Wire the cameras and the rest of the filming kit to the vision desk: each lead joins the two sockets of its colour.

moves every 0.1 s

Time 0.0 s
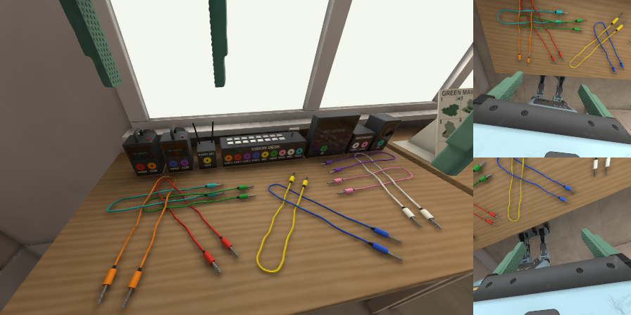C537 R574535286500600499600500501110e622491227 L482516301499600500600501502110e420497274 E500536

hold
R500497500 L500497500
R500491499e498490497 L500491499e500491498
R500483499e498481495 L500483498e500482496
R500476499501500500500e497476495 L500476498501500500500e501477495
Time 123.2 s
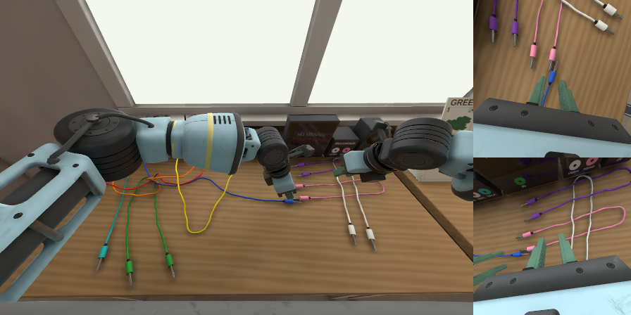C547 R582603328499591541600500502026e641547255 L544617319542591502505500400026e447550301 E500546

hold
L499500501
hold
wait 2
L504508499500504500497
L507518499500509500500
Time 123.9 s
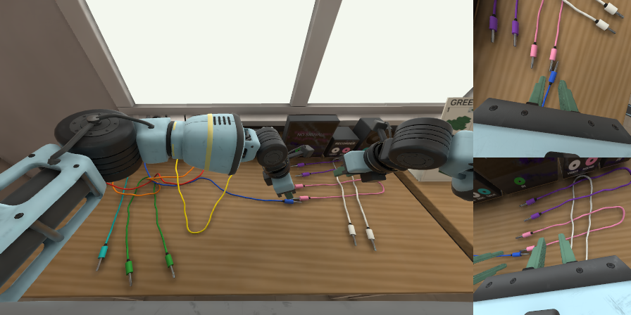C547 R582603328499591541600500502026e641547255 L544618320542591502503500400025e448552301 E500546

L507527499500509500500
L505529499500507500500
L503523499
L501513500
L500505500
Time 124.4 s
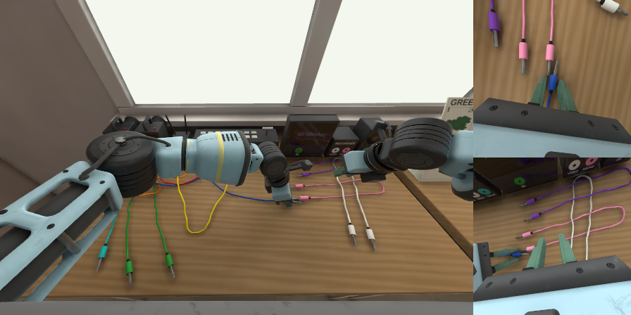C547 R582603328499591541600500502026e641547255 L546630319542591497492500400023e451561299 E500546

L500502500
L500501500
hold
L500500500500500500477
hold
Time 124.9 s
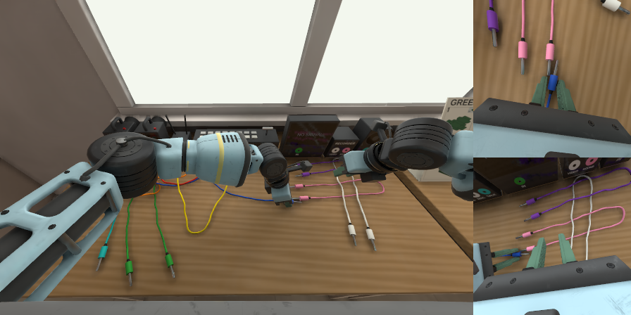C547 R582603328499591541600500502026e641547255 L546631319542591497492500400014e452561299 E500546

hold
hold
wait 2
L500492500e502492501
L499481500
L496464501500496500500
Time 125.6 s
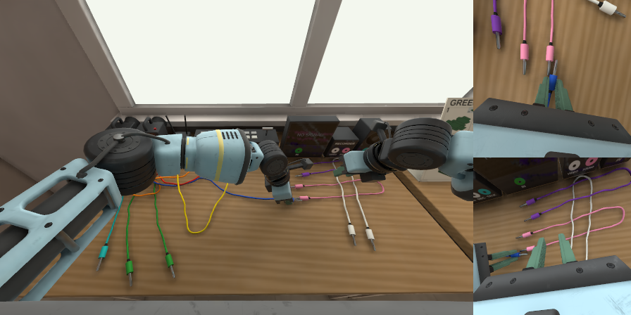C547 R582603328499591542600500502026e641547255 L546627319542591497493501400013e451559300 E500546

L491451500500491500500
L484444502500484500500e480458503
L477446502500477500500e475454500
L472449503499474500500e472454496
L470450503499474500500
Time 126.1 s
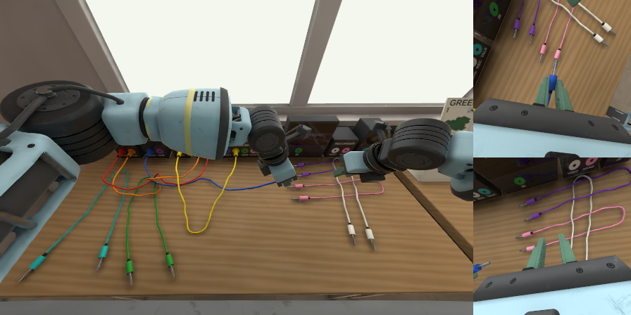C547 R582603328499591541600500502026e641547255 L536600320541591511525501403013e439538300 E500546

L468451504500474500500
L467455505500474500500
L462462511499474500500
L457476517499474501500e474478488
L459501524500474500500e479490492
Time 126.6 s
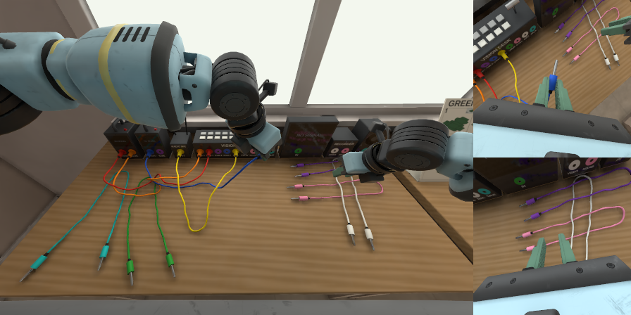C547 R582604328499591541600500502026e641548256 L519580324532591527564500423013e424521295 E500546

L464525528500474500500e486503498
L470538530500474500500
L473544530500473500500
L476547528500474500500
L477546528500474500500e509521509
